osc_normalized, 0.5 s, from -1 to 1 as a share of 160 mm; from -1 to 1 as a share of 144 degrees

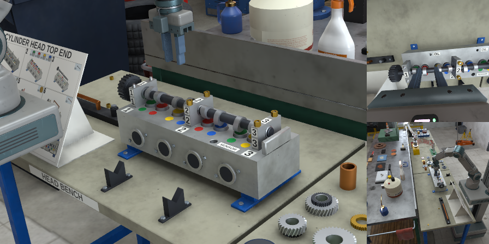R 447 -247 244, 0 0 -100, 0 -100 0, 32. Base. Camera -470 -1262 712, 61 67 -43, 71 -70 -9

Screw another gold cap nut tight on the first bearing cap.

[0.065, 0.619, -0.105, 0.001, 0.001, 0.321, 0.41, 0.000, 0.000, 0.000]
